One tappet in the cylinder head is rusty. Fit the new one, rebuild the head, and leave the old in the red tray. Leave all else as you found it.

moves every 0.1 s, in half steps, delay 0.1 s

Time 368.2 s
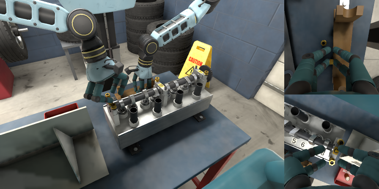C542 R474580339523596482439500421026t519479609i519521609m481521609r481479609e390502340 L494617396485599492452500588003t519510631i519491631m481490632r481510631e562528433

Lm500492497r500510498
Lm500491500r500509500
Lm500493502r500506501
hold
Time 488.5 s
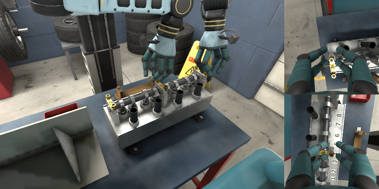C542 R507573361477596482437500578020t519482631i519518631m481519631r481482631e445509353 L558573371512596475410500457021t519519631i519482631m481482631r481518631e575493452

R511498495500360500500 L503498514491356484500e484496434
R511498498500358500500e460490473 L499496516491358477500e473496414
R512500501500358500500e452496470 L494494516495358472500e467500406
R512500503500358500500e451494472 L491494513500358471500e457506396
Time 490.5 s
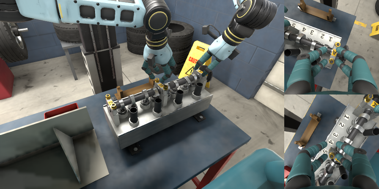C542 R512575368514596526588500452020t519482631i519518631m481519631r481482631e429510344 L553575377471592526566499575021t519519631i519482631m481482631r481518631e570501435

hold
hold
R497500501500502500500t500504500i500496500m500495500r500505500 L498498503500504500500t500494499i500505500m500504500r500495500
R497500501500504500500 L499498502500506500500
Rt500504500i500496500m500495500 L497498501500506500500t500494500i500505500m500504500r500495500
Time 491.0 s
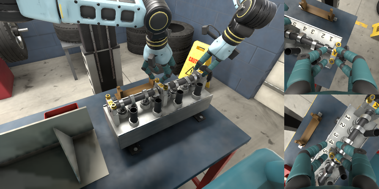C542 R512575368513596526588500453019t519483631i519518631m481518631r481482631e429510344 L553575377471592526566500576019t519517631i519482631m481482631r481517631e570501436

R497498501500504500500t500504500i500496500m500495500r500505500 L497498501500506500500t500496500i500505500m500504500r500495500
Rt500504500i500496500m500496500r500504500 Li500504500m500504500r500499500
Rt500499500i500499500m500499500r500501500 Lt500499500i500501500m500502500
R497500501500504500500t500502499i500495498m500493497r500506497 L496498502502504501500t500497499i500505498m500505498r500493497
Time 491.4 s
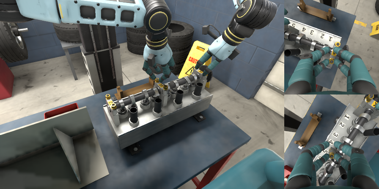C542 R512575368514596526587500451010t519487631i519513631m481514631r481487631e429510344 L554575377471592527568500574007t519511631i519488631m481486631r481514632e570501435

R497500501500508500500t500507496i500487494m500485493r500515493 L496498502502506501500t500492496i500512494m500512494r500485493
R498500499500518500500t500514494i500480490m500477488r500522489 L499498502503518502500t500488494i500518491m500518491r500479490
R499498497498534499500i500483491m500477488r500522489 L499498502505534503500i500514493
R502500494498570499500t500506497i500490495m500481491r500518491 L503498502510572507500t500498500i500503499m500508497r500489496
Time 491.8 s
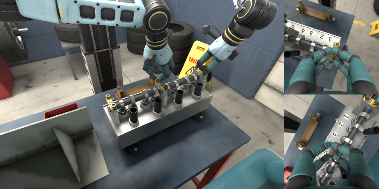C542 R512575367515596525585501447000t519493628i519505627m481512631r481489630e429510344 L554575377472591529571500571000t519506629i519495628m481489630r481512631e570501434

R504502491500604500500t500499500i500501500m500492497r500507497 L506498502516606508500t500503501i500496501m500502499r500496498
R503504488500630500500t500496502i500505502m500501501r500499501 L507498500519632508500t500503501r500496499
R503504485501640498500 L508498498518644502500
R498504484501644498500t500501500i500499500m500498499r500503499 L507498497510648499500t500496498i500507497m500511496r500487495
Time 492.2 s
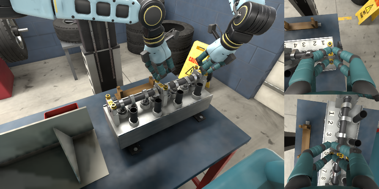C542 R514575366524596514551500414000t519491629i519506628m481506628r481493628e426507343 L555575378487588545596500528000t519508630i519492629m481487630r481513631e565502425

R496504485499646497500t500507497i500491496m500491496r500509496 L507498497505650496500t500490495i500515492m500519491r500479490
R493506486499648497500i500489495m500490495r500511495 L506498494501650498500t500488494i500518490m500521489r500476487e502466504
R490506486498648499500t500506497i500490495m500489495r500512495 L506500494499652502500t500493497i500511494m500517492r500480490e515460524
R487504487498648499500t500500501i500499500m500497499r500504499 L506500492494650508500t500499500i500501499m500508497r500490496
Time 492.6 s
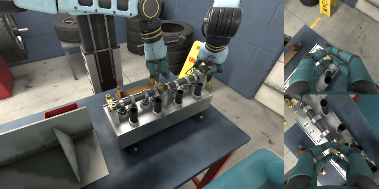C542 R514575363527596492472500404000t519493629i519505628m481506628r481493629e428505343 L558575377526586543586500448000t519506628i519495628m481489630r481511631e562499422

R485506490498646499500t500497502i500504502m500501501r500499501 L506502492492650516500t500504502i500495502m500502500r500497499
R484506492498646499500t500497501 L505502489494650523500
R482506495498646499500i500503501 L501502488498648525500m500503499
R481506499497646501500t500504498i500495498m500494498r500507498 L499502487504646527500t500496498i500507497m500512495r500488495e535494591
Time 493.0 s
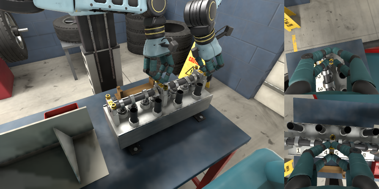C542 R512575360513596475411501455001t519491630i519507629m481506628r481493629e435507346 L560575375543590508518501402001t519509630i519492629m481487631r481512631e568493432

R480506501499646502500t500510496i500486493m500487494r500514494 L496502485508642524500t500489495i500516492m500520491r500479490e528496584
R482506505499640502500t500512494i500482490m500483491r500518491 L493502486508634517500t500488494i500518490m500522489r500477488e519498566
R482506505499634502500t500507496i500489494m500487493r500514493 L491502489504624508500t500493496i500511494m500518491r500481490e513502552
R486506507497622501500t500499500i500500499m500496498r500504498 L488502492501612503500t500500499i500501499m500508497r500491496e510506543
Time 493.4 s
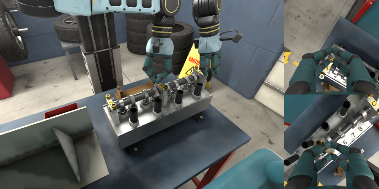C542 R509574360491596474406500534000t519494629i519505628m481506629r481493629e442510351 L559575372525595483441501419000t519506629i519495627m481489630r481510630e573492446

R487506508499612502500t500496501i500505501m500501500r500499500 L489504495499602502500t500504501i500494502m500498501r500503501e507506533
R489506509499600502500 L489504498499590502500
R492506509499590502500m500501501 L489504498500580500500t500502501
R492504509499580502500t500504498i500494497m500493497r500507497 L491504499500574500500t500496498i500506497m500506498r500495498
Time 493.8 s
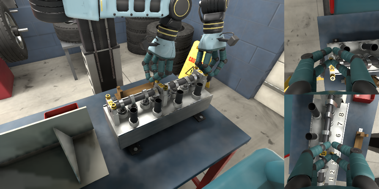C542 R507575362476596485446500584001t519491629i519508629m481507628r481493629e445514354 L557575370510596472405500467001t519509629i519492629m481492628r481506628e575493452

R494504508499574502500t500510496i500484493m500485493r500515493 L491504499500568500500t500494498i500509496m500507497r500493497
R494504508499568502500t500512495i500482491m500483491r500518491 L491504499500566500500t500494498i500510496m500508497r500492497
R496504507499566502500t500507497i500489495m500486493r500514493 L490504501499564502500t500498500i500504499m500505498r500495498
R496506507502564501500t500500501i500499500m500495498r500505498 L492504502499564502500t500503501i500496502m500498501r500502501
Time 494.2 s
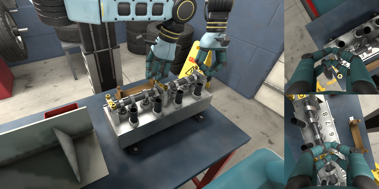C542 R506575364472596496486500599000t519493628i519504627m481506628r481493629e446516355 L556575370498596471400500507000t519507628i519495627m481492628r481506628e575494455

R496506507502564501500t500496502i500506502m500501501r500499501 L492504502500562500500t500503501
R497506508502562501500 L492504502500562500500t500502501
R497506508500562500500i500504501 L492506502502560501500t500495498i500507497m500506498r500494498e499504490
R497506508500562500500t500504498i500494497m500493497r500507497 L492506504502560501500t500489495i500516492m500514493r500485493
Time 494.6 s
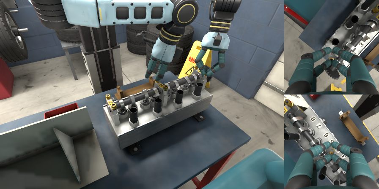C542 R506575365472596506522500598002t519490630i519508629m481506629r481493629e445517355 L554575371488596473409501542002t519510629i519491629m481492628r481507628e575495455

R498506506499562502500t500511494i500484492m500485492r500515492 L492506504502560501500t500488494i500518490m500516491r500483491
R498506506501560503500t500512494i500482491m500482491r500518491 L492506504500560500500t500493497i500511494m500513494r500486493
R500506507502560501500t500507497i500489495m500486493r500514493 L494506506500560500500t500500501i500501499m500504499r500496498
R501506506502560501500t500499500i500499500m500495498r500505498 L494506506501560503500t500504502i500495502m500498501r500501501
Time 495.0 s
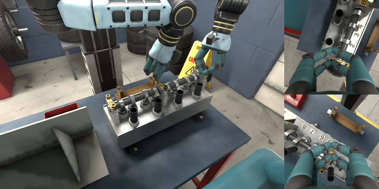C542 R507575366475596514550500587000t519493628i519505627m481506629r481493629e443519354 L553575371481596478426500567000t519506628i519495628m481492628r481506628e575496453

R501506506502560501500t500495502i500506503m500501501r500499501 L494506506501560503500r500501501
R501506506502560501500i500506502 L496506507502560501500
R502506504502558501500i500504501 L496506507500558500500t500496498i500506497m500506498r500493497e495500475
R501506503502542501500t500505498i500494497m500492497r500507497 L497506505502542501500t500489495i500516492m500514494r500485493e496500481
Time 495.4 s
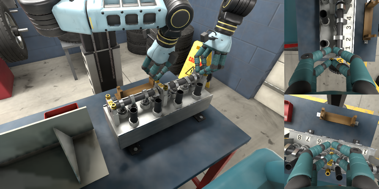C542 R507575367482596522578500563002t519490630i519508629m481507629r481493629e441521353 L552575372474596487457500590002t519510630i519491629m481492628r481507629e575497451

Rt500512495i500484492m500483492r500516492 Lt500488494i500518491m500517492r500482491
Rt500513494i500482491m500481490r500518490 Lt500493497i500511495m500513494r500485493
Rt500507497i500490495m500484492r500515493 Lt500500499i500501500m500503499r500494498
Rt500499500i500499500m500493497r500506498 Lt500504501i500494502m500497501r500500501
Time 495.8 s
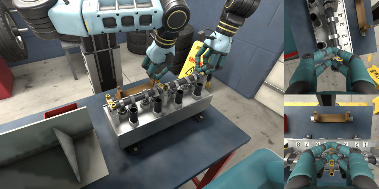C542 R508574368486596525588500548000t519494628i519505627m481508629r481493629e439522352 L552575373472596492474500597000t519506628i519495627m481493628r481508629e574497449

Rt500495502i500506502m500499500r500500501
Rt500494502i500507502m500501500r500498501 Lt500503501i500495501m500497501r500502500
Rt500492502i500510502m500506501r500493501 Lt500507502i500492502m500493502r500507502
Rt500489501i500513502m500511502r500487502 Lt500511502i500489502m500488503r500512502
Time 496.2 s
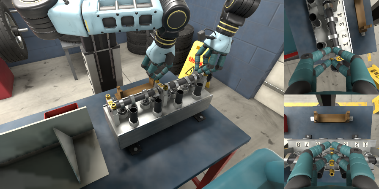C542 R508574368486596525588500547003t519489630i519508629m481508629r481493629e439522352 L552575373472596492474500597003t519510629i519491629m481492628r481507629e574497449

Rt500490501i500512502m500513502r500485502 Lt500511502i500488502m500486503r500514503
Rm500515503r500487502 Li500492501r500516503
Ri500504501m500515503r500494501 Lt500503499r500514502
Rm500507501 Lt500500499i500499500r500505501
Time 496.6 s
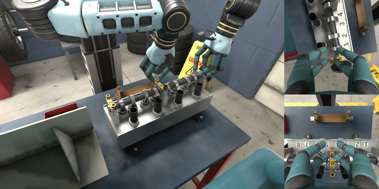C542 R508575367486596525588500547027t519478631i519521631m481517630r481480631e439522352 L552576373472596493474500597026t519522632i519479631m481480631r481518631e574497449

Rm500501500 Lr500501500
Rt500501500i500499500m500498500 Lr500498500
hold
hold
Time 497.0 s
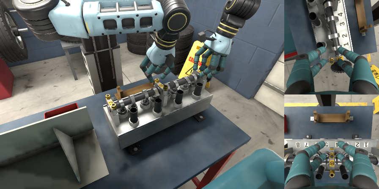C542 R508575368486596526588500547029t519478631i519522631m481523631r481478631e439522352 L552576373472596493474500597027t519522631i519478631m481478631r481523631e574497449

hold
hold
hold
R494478498500488500500t500502499i500496499m500496499r500504499 Lt500499500i500503499m500503499r500497499
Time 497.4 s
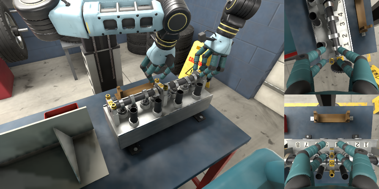C542 R508575368486596526588500547027t519478631i519521631m481522631r481478631e439522352 L552576373471596493474499596027t519522631i519478631m481478631r481522631e574497449

R492458494500472500500t500508498i500489497m500488497r500512497 Lt500494499i500511497m500511497r500489497
R486454488500442500500t500503499i500495499m500495499r500505499 Lt500499500i500504499m500504499r500496499
R482466483500414500500t500508498i500488496m500488496r500512496e523456501 L497496501500498500500t500493498i500511497m500511497r500488497
R478482478500392500500t500498501i500504501m500504501r500496501e523450501 L494476501498488499500t500499500i500501500m500501500r500499500
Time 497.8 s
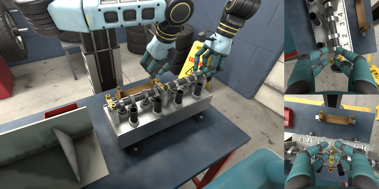C542 R507570366481596522577500564015t519483630i519515630m481515630r481485630e440519352 L552576373471596493474499596018t519519630i519484630m481485630r481516630e574497449

R474490478500380500500i500505502e518444498 L489456498498472499500t500493498i500509497m500509497r500491497
R472496477500374500500e508450496 L481452497500444500500t500502501i500494502m500494502r500506502
R471498475500372500500 L473462494500416500500r500506502
R471498475499372502500m500501501r500499501 L465478491500394500500t500504502
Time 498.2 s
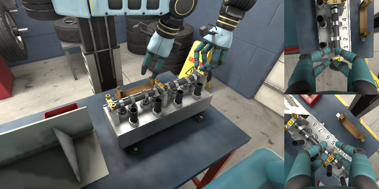C542 R503569362472596506521500598020t519482631i519518631m481518630r481482630e442511351 L551570372474596487455500590012t519515630i519487629m481487629r481513629e575495452

R472498474499374502500 L462490489500382500500
R471498475499374502500 L460496488499376502500e496478492
R469500474500374500500 L458498487499372502500
R469500474500372500500 L457498485497372501500
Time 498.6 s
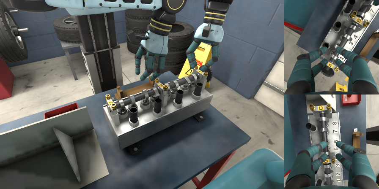C542 R499568358474596488460500591021t519482631i519518631m481518631r481482631e439507349 L546568371485596476414500552020t519518631i519482631m481482631r481518631e575492454

R469498474500372500500 L457498485497372501500
R467498473499372502500 L457498485497372501500
R467498473499372502500 L460498485497370501500e470484412
R467500473499372502500e414492471 L458498484498370499500e462486402
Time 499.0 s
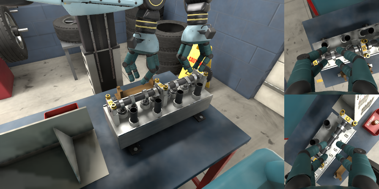C542 R494568352491596472406501533021t519482631i519518631m481518631r481482631e430503344 L540568368507596472403500474020t519518631i519482631m481482631r481518631e573489446

R467500473502374501500 L459498482498370499500e456490401
R469500472502374501500 L459498482498372499500e449498400
R469498472500372500500 L460498485500372500500e448502409
R469498472500372500500 L461498483500372500500
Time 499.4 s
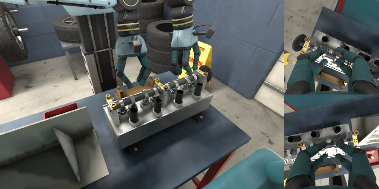C542 R490569348511596473407500463021t519482631i519518631m481518631r481482631e415501339 L534568365524596484445500416020t519518631i519482631m481482631r481518631e566487431

R471498471500372500500 L461498483500372500500
R471498471500372500500 L462498484498372499500
R472498469501372498500 L462500484498374499500
R472498469501372498500 L464500485498374499500
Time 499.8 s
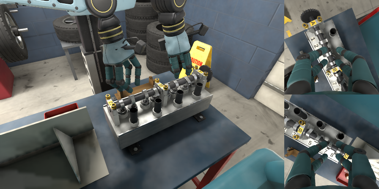C542 R486568343525596487455500411021t519482631i519518631m481518631r481482631e400500338 L528568362529596505515500401020t519518631i519482631m481482631r481518631e558489418

R472500469501372498500 L464500485500374500500
R474500470499372497500 L467500485500372500500e463516465
R477500470499374497500 L467498485500372500500e469516472
R479506474499384497500 L468500486500374500500
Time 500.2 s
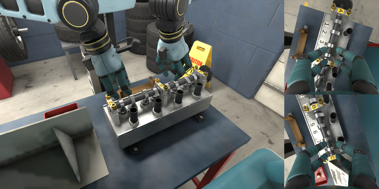C542 R481569338528596508525501403021t519482631i519518631m481518631r481482631e391501339 L522568360519596523576500436020t519518631i519482631m481482631r481518631e551492410

R481514478500396500500 L468502486499376502500
R488526485500424500500 L472508488497384501500
R493532493500452500500 L477518492500398500500
R497528498500476500500 L483528496500426500500
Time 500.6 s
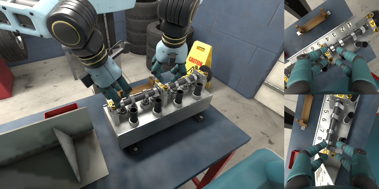C542 R478571334520596522572501430021t519482631i519518631m481518631r481482631e393504339 L517569357501596529600500499020t519518631i519482631m481482631r481518631e548495408

R497520501498488499500 L489534498500454500500
L494530501
R499504502 L496522502499490502500
hold
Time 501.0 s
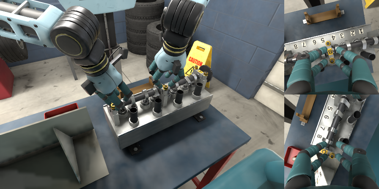C542 R478575334519596523577500436021t519482631i519518631m481518631r481482631e394506339 L515574356493595529597500525020t519518631i519482631m481482631r481518631e548498408

hold
hold
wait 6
R502498504 L502500504
hold
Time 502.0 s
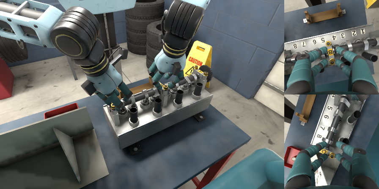C542 R478575334519596523577500436021t519482631i519518631m481518631r481482631e394506339 L515575357492596529596500526020t519518631i519482631m481482631r481518631e549499408

hold
hold
R501500503
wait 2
Rt500504500i500495500m500495500r500505500 L502498501t500495500i500504500m500504500r500496500
hold
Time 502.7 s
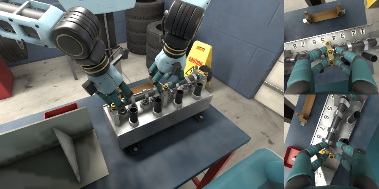C542 R478575334519596523577500436021t519482631i519518631m481518631r481482631e395506339 L515575357492596529596500526020t519518631i519482631m481482631r481518631e549499408

Rt500504500i500495500m500495500r500505500 Lt500495500i500504500m500504500r500496500
R501498503500502500500t500504500i500495500m500495500r500505500 L501500503t500495500i500504500m500504500r500496500
Rt500504500i500496500 L501500503498502499500i500504500m500504500r500496500
Rt500501500i500498499m500497499r500503499 Lt500499499i500502499m500502499r500498499
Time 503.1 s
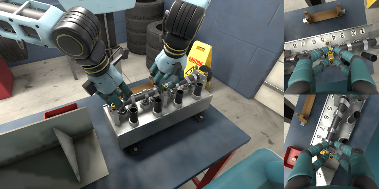C542 R478575334519596523577500436011t519486631i519513631m481514631r481486631e395506339 L515575356492596529596500526010t519512631i519486631m481486631r481514631e549499408

R501500503499504502500t500504498i500492496m500490495r500510495 L501500503500504500500t500495497i500508496m500509496r500491496
R502500501499506502500t500508495i500485492m500482491r500518491 L502500504500508500500t500491495i500515493m500516492r500483492
R502498501500518500500t500512494i500481490m500477488r500523488 L502498504500518500500t500488494i500518490m500521489r500479489
R501498498500534500500i500485492m500477488r500523488e493490500 L505498503500534500500i500515492m500521489r500479489
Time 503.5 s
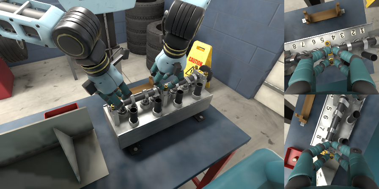C542 R479575334519596522575500434000t519491629i519505628m481512631r481488631e395506339 L515576357493596528597500524000t519507629i519493628m481488630r481512630e549499408

R503498495500570500500t500503499i500494497m500485493r500515493 L508498503500568500500t500497499i500505498m500513495r500487495
R506498492500604500500t500496502i500505502m500495498r500505498 L511498502500604500500t500504502i500495502m500503499r500497499
R505498489500628500500t500495502m500496499r500504499 L514498500498628499500t500504502i500494502m500502499r500498499
R502498487500638500500 L514498497499638497500m500503499
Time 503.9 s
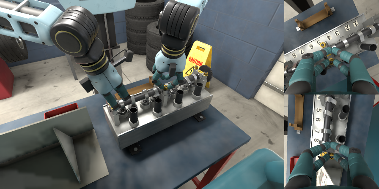C542 R479575333525596515550500414000t519491629i519504628m481512631r481488631e392505339 L517575357502596529600501492000t519507629i519494628m481487630r481512630e547499407

R499498487500642500500t500504498i500495497m500487494r500513494 L513498495499642497500t500496498i500505497m500512495r500489495
R497498486498644499500t500511495i500485492m500479489r500522489 L513498492501644498500t500490495i500515493m500520491r500480491
R493498488498646499500t500512494i500483490m500476487r500524487 L509498490501644498500t500488494i500518491m500522489r500478489e507478507
R492498490498646499500t500506497i500490495m500480490r500520490 L506498487500644500500t500494497i500510495m500518491r500482492e512474511
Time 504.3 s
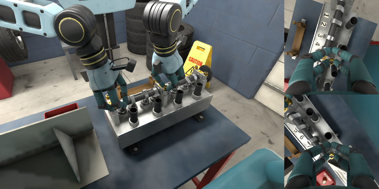C542 R480575330527596493475500403000t519492628i519504627m481512631r481488631e391503339 L519576355522596519564500424000t519506628i519494627m481488630r481512630e546496406

R488498492498646499500t500499500i500500501m500490496r500510496 L503498488500644500500t500501500i500499500m500509497r500492497
R487498494498644499500t500495502i500506503m500496499r500504499 L502498487500644500500t500505502i500493503m500503499r500498500
R485498497498644499500e558506496 L497498486500642500500r500498499
R486498500499644502500r500505498 L495498487498642499500t500501500i500499500m500507497r500494497
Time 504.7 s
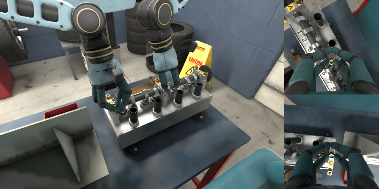C542 R478575327514596475412501452000t519490629i519505628m481512631r481487631e396503339 L520576352529596497488500401000t519508629i519493628m481487631r481512630e549492409

R485498504499646502500t500504498i500494497m500487494r500514494 L491500489500642500500t500493497i500511495m500516493r500484493
R484498506499646502500t500511495i500485491m500479489r500522489 L488500492500644500500t500487494i500518491m500523489r500478489
R486500510499646502500t500512494i500483490m500476487r500524487 L487500494500644500500m500522489e540496541
R487498513499644502500t500506497i500490495m500480490r500520490 L485498497499644502500t500494497i500509495m500518491r500482491e536502539
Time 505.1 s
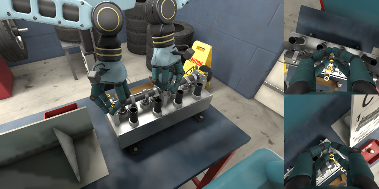C542 R474575327492596473405501531000t519491628i519504627m481512631r481488631e405505338 L519576349518596477420501440000t519506628i519495627m481488630r481512630e555491414

R490498515499644502500t500499501i500501501m500490496r500510496 L486498500499644502500t500501500i500499500m500508497r500492497e533506537
R492498516500644500500t500495503i500507503m500496499r500504499 L485498504499644502500t500505502i500493502m500502499r500498499
R495498518502644501500t500495502m500495498 L486498507499642502500
R497498519502644501500t500499500i500501500m500491496r500508497 L486500510499642502500t500501500i500499500m500506497r500493497
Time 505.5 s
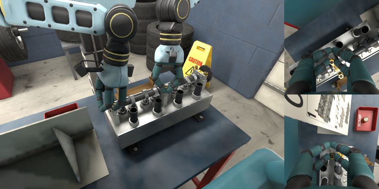C542 R472575329474596487457501590000t519490629i519505628m481513631r481488631e411509339 L515576349496596472401500517000t519508629i519493628m481488630r481513631e560491420

R501500520502644501500t500507497i500490495m500482492r500517492 L488500511501642503500t500493497i500510496m500515493r500483493
R504500519500646500500t500513494i500482490m500476487r500524487 L488500514501644503500t500488494i500518491m500522489r500477489
R508500517500646500500i500485492r500523488 L492498516501644503500
R510498517500644500500t500506497i500491495m500480490r500519490 L493498517501638503500t500494497i500509495m500517492r500481491
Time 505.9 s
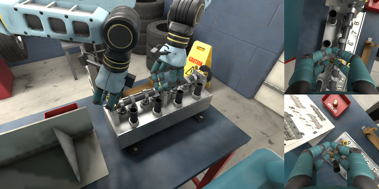C542 R472575332473596510537500593000t519492628i519503627m481512631r481488631e412512340 L513576350477596484444500583000t519506628i519495627m481489630r481513630e562497422

R513498513502644501500t500499501i500501501m500490496r500510496e467510499 L498498513501600503500t500501501i500499501m500507497r500491497
R513498509502636501500t500495502i500507503m500496499r500504498 L499498509t500505502i500493503m500502500r500497499
R510498507500600500500t500495502 Lt500505502
Rt500499500i500501500m500492497r500509497 L499498504500506500500t500501500i500498500m500506498r500493497
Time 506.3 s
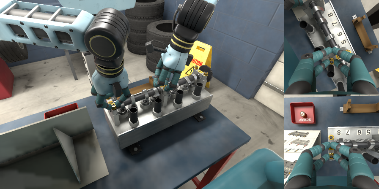C542 R474575335489596527593501538000t519490629i519505628m481512631r481487631e407514340 L512576353471596501502500600000t519508629i519493628m481488630r481513631e560501419

R502498504501522498500t500507497i500490495m500483492r500518492 Lt500493497i500510495m500515493r500484493
Rt500512494i500482490m500476487r500524487 Lt500488494i500518490m500522488r500477488
Ri500485492m500477488r500524488 Li500516492m500522489r500478489
Rt500505498i500492496m500481491r500520491 Lt500495498i500509496m500518492r500482492
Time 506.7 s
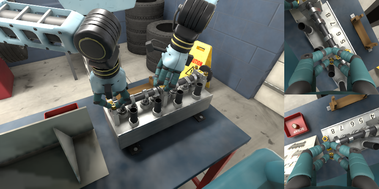C542 R475575335496596529599500514000t519492628i519503627m481511631r481488631e404515340 L512576353470596502505500600000t519506628i519495627m481488630r481512630e560502419

Rt500499501i500501501m500490496r500510496 Lt500501501i500499501m500508497r500492497
Rt500497501i500504501m500493497r500508497 Lt500503502i500496502m500505498r500494498
Rt500494502i500508503m500497499r500503499 Lt500506502i500492502m500502499r500498499
R499498502500498500500t500491502i500513503m500503500r500498500 L499500502t500510502i500489503m500497500r500503500
Rt500491502i500513503m500506500r500495500 L499498502500498500500t500511502i500489503m500495501r500505501
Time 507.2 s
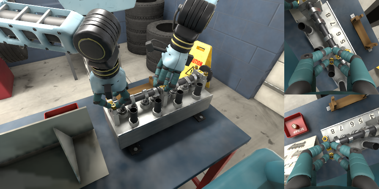C542 R475575335496596529599500514002t519489629i519507628m481512631r481487631e404515340 L512576353471596502505500600001t519509629i519492628m481487630r481513631e560501419

R499498502500496500500t500495501m500506500r500495500 L499498502500496500500t500507501m500494500r500505500
R498496503500496500500r500496500 L499496502500494500500
R498492503500486500500r500498500 L500492500498488499500m500498500r500502500
R496488502500470500500 L500488500498470499500e503486507
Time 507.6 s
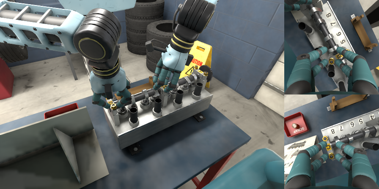C542 R475575335495595529599500516022t519481631i519519631m481518631r481482631e404515340 L512575353470596501503500600021t519519631i519482631m481482631r481518631e560501419

R493486500498446499500 L501486496500446500500t500499500e510478514
R489488498498412499500t500501500i500499500 L503488492500412500500i500501500
R487490494499384502500 L504490491500384500500
R488494492499368502500 L507494490500368500500
